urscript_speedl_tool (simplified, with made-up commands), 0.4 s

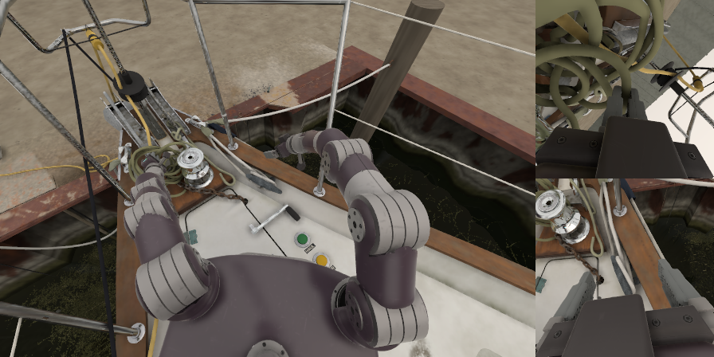R 38 699 616, -48 72 50, 73 0 69, 94. L -544 816 666, -41 34 84, -48 -87 12, 12. Camera 1062, 0 83 55, 100 0 0

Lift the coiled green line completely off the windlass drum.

right: speedl(in_tool([0.000, 0.000, 0.000, 0.00, 0.00, 0.00]), a=5)
right: rq_move(0)
left: speedl(in_tool([0.026, -0.003, 0.006, 0.05, 0.01, -0.08]), a=5)
left: rq_move(255)
